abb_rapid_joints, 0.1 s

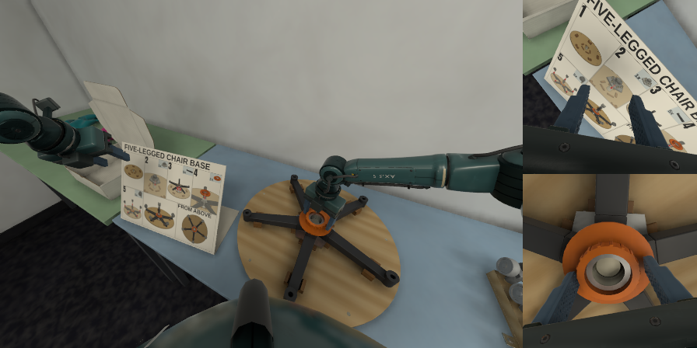R joints 90 42 -113 97 -92 67 105, 466 -205 81, 0 1 -100, -76 -64 0, 79. L joints 96 79 -86 113 74 -68 50, 512 379 307, 61 0 -79, 19 -97 15, 48. Torso joints 418. Base. Camera 114 -3 576, 77 -3 -64, -4 -100 0
T_ROB_R: MoveAbsJ [90.1,42.0,-112.9,96.9,-92.5,67.0,105.2], vmax, fine, tool0;
T_ROB_R: g_MoveTo 79.2;
T_ROB_L: MoveAbsJ [96.4,78.9,-86.1,112.5,73.7,-67.8,50.5], vmax, fine, tool0;
T_ROB_L: g_MoveTo 48.4;
Set_torso [418.3];
Set_base [0.0,0.0,0.0];

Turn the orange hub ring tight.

T_ROB_R: MoveAbsJ [90.2,42.0,-113.4,97.0,-92.8,66.2,78.5], vmax, fine, tool0;
T_ROB_L: MoveAbsJ [96.2,78.9,-86.3,112.6,73.5,-67.5,50.6], vmax, fine, tool0;
Set_torso [420.6];
Set_base [0.0,0.1,0.0];
